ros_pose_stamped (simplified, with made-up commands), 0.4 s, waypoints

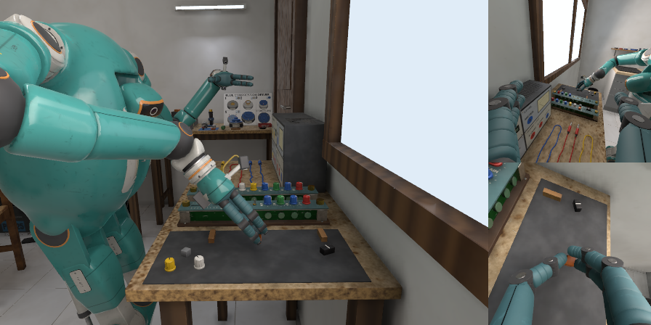R 440 -293 44, 65 -11 -75, 21 -93 31, 4, tips 0 -12 145, 12 5 145, -12 13 147. L 368 293 339, 29 -96 -7, -96 -29 4, 126, tips 0 75 145, 12 -74 147, -12 -74 147. Base. Camera 425 -809 314, -1 97 -25, 100 1 -2
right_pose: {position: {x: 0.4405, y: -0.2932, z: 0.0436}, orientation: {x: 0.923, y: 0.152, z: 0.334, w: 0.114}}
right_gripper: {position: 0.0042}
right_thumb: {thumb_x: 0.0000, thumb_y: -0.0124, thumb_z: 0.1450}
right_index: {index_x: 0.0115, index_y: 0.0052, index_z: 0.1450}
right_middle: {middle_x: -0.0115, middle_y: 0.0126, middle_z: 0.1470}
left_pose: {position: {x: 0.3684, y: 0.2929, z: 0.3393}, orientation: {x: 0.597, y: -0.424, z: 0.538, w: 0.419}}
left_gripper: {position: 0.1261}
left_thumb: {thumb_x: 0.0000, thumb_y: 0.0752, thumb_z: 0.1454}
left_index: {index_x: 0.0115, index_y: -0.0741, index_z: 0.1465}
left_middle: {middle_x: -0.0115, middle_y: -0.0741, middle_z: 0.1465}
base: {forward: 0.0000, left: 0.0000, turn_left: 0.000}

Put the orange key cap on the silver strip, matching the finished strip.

right_pose: {position: {x: 0.4272, y: -0.2605, z: 0.0939}, orientation: {x: 0.904, y: 0.319, z: 0.276, w: 0.070}}
right_gripper: {position: 0.0000}
right_thumb: {thumb_x: 0.0000, thumb_y: -0.0105, thumb_z: 0.1449}
right_index: {index_x: 0.0115, index_y: 0.0067, index_z: 0.1461}
right_middle: {middle_x: -0.0115, middle_y: 0.0085, middle_z: 0.1459}
left_pose: {position: {x: 0.3682, y: 0.2930, z: 0.3394}, orientation: {x: 0.597, y: -0.424, z: 0.538, w: 0.419}}
